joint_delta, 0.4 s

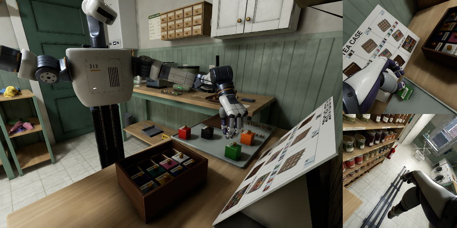R joints 146 65 -117 115 -97 114 -79, 444 -392 355, 0 0 -100, 42 -91 0, 96, tips 15 -12 123, 21 106 124, 4 106 125, -13 107 122, -28 104 102. L joints 57 56 -49 95 65 -68 14, 621 310 122, 0 -1 -100, -96 29 0, 16, tips 15 -31 124, 24 -63 125, 6 -63 125, -10 -41 66, -21 -39 59. Torso joints 661. Base. Camera 970 -127 376, -82 48 -32, 51 86 -1

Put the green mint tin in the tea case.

L463533512456536551426499t500500500i500500500m500500500r500500500l500500500 B500500500
